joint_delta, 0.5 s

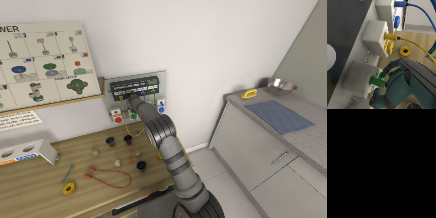R joints -15 46 -8 66 -2 37 131, 698 115 189, 66 53 -53, 0 -71 -71, 16, tips 14 20 90, 17 59 92, 5 37 58. Torso joints 582. Base. Head -20 40. Camera 20 130 744, 72 -26 -64, -34 -94 0

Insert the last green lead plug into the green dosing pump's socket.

R503473500534500492494501t500500500i497500500m500499505 B500500500
